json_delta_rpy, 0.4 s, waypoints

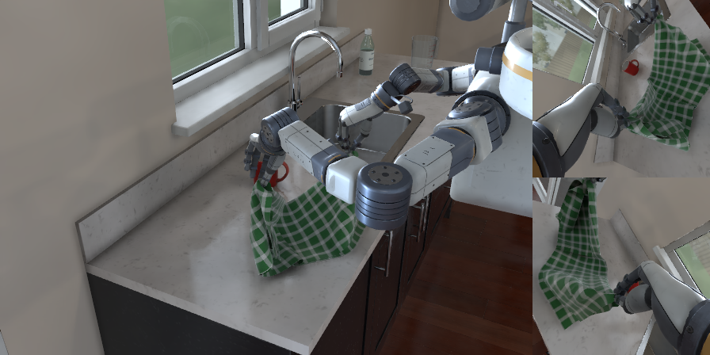R 384 -85 1127, 15 -4 -99, 85 52 11, 0, tips 14 38 124, 21 52 126, 8 51 126, -13 47 122, -27 49 109. L 468 225 1172, 33 1 -95, -40 91 -12, 0, tips 16 -35 124, 22 -49 125, 8 -48 125, -12 -47 122, -28 -49 110. Camera -48 1151 1749, 43 -77 -48, -88 -47 -2

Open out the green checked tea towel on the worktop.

{"right": {"position": {"x": 0.4, "y": -99.2, "z": 27.2}, "rotation": {"roll": -3.4, "pitch": -3.7, "yaw": 15.5}, "thumb": {"thumb_x": 6.9, "thumb_y": 37.9, "thumb_z": -20.9}, "index": {"index_x": -2.0, "index_y": -21.2, "index_z": -11.1}, "middle": {"middle_x": -3.9, "middle_y": -12.8, "middle_z": -7.0}, "ring": {"ring_x": 0.0, "ring_y": 0.5, "ring_z": 0.0}, "little": {"little_x": 0.1, "little_y": 0.0, "little_z": 0.0}}, "left": {"position": {"x": -44.8, "y": 18.7, "z": 5.9}, "rotation": {"roll": 1.9, "pitch": 0.0, "yaw": -6.5}, "thumb": {"thumb_x": 4.3, "thumb_y": -37.7, "thumb_z": -19.9}, "index": {"index_x": -3.4, "index_y": 22.9, "index_z": -11.7}, "middle": {"middle_x": -3.0, "middle_y": 10.5, "middle_z": -6.2}, "ring": {"ring_x": 0.0, "ring_y": 0.1, "ring_z": 0.0}, "little": {"little_x": 0.1, "little_y": 0.0, "little_z": 0.0}}}
